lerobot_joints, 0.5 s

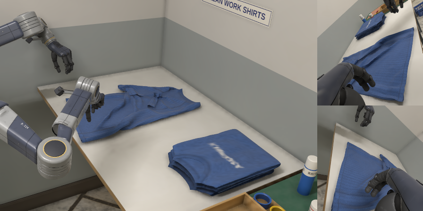R joints 56 76 -79 103 90 -59 -16, 485 -112 944, 9 14 -99, 52 84 17, 37, tips 15 21 125, 23 73 125, 6 73 126, -10 41 66, -22 39 60. L joints 0 107 115 70 -76 -101 -124, 541 319 949, 9 -15 -98, -50 85 -17, 38, tips 15 -20 124, 24 -73 125, 6 -73 125, -10 -40 66, -21 -39 60. Torso joints 509. Base. Camera -37 -1306 1692, 51 72 -47, 84 -55 7
{"right_j1.pos": 56.0, "right_j2.pos": 75.5, "right_j3.pos": -78.5, "right_j4.pos": 103.2, "right_j5.pos": 89.9, "right_j6.pos": -58.6, "right_j7.pos": -16.1, "right_grip.pos": 38, "right_thumb_x.pos": 15.0, "right_thumb_y.pos": 20.8, "right_thumb_z.pos": 124.7, "right_index_x.pos": 23.4, "right_index_y.pos": 72.7, "right_index_z.pos": 125.4, "right_middle_x.pos": 6.1, "right_middle_y.pos": 72.8, "right_middle_z.pos": 125.6, "right_ring_x.pos": -9.9, "right_ring_y.pos": 40.6, "right_ring_z.pos": 65.6, "right_little_x.pos": -21.6, "right_little_y.pos": 38.9, "right_little_z.pos": 59.7, "left_j1.pos": -0.1, "left_j2.pos": 106.8, "left_j3.pos": 114.7, "left_j4.pos": 70.2, "left_j5.pos": -76.1, "left_j6.pos": -100.8, "left_j7.pos": -124.4, "left_grip.pos": 39, "left_thumb_x.pos": 15.1, "left_thumb_y.pos": -20.2, "left_thumb_z.pos": 124.4, "left_index_x.pos": 24.1, "left_index_y.pos": -73.2, "left_index_z.pos": 125.4, "left_middle_x.pos": 6.0, "left_middle_y.pos": -72.8, "left_middle_z.pos": 125.0, "left_ring_x.pos": -9.9, "left_ring_y.pos": -40.0, "left_ring_z.pos": 65.9, "left_little_x.pos": -21.3, "left_little_y.pos": -39.0, "left_little_z.pos": 59.6, "t1.pos": 509.5, "forward.pos": 0.0, "left.pos": 0.0, "turn_left.pos": 0.0}

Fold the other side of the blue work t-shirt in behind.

{"right_j1.pos": 56.1, "right_j2.pos": 75.6, "right_j3.pos": -78.5, "right_j4.pos": 103.5, "right_j5.pos": 89.9, "right_j6.pos": -58.7, "right_j7.pos": -15.9, "right_grip.pos": 39, "right_thumb_x.pos": 15.2, "right_thumb_y.pos": 20.9, "right_thumb_z.pos": 124.7, "right_index_x.pos": 23.4, "right_index_y.pos": 72.8, "right_index_z.pos": 125.4, "right_middle_x.pos": 6.1, "right_middle_y.pos": 72.7, "right_middle_z.pos": 125.5, "right_ring_x.pos": -9.9, "right_ring_y.pos": 40.6, "right_ring_z.pos": 65.2, "right_little_x.pos": -20.7, "right_little_y.pos": 39.3, "right_little_z.pos": 59.4, "left_j1.pos": -0.2, "left_j2.pos": 106.9, "left_j3.pos": 114.6, "left_j4.pos": 70.4, "left_j5.pos": -76.1, "left_j6.pos": -100.9, "left_j7.pos": -124.6, "left_grip.pos": 39, "left_thumb_x.pos": 15.3, "left_thumb_y.pos": -20.4, "left_thumb_z.pos": 124.4, "left_index_x.pos": 24.2, "left_index_y.pos": -73.3, "left_index_z.pos": 125.4, "left_middle_x.pos": 6.3, "left_middle_y.pos": -73.6, "left_middle_z.pos": 124.7, "left_ring_x.pos": -10.0, "left_ring_y.pos": -40.0, "left_ring_z.pos": 65.9, "left_little_x.pos": -20.8, "left_little_y.pos": -39.1, "left_little_z.pos": 58.8, "t1.pos": 509.4, "forward.pos": -17.9, "left.pos": 0.1, "turn_left.pos": 0.1}
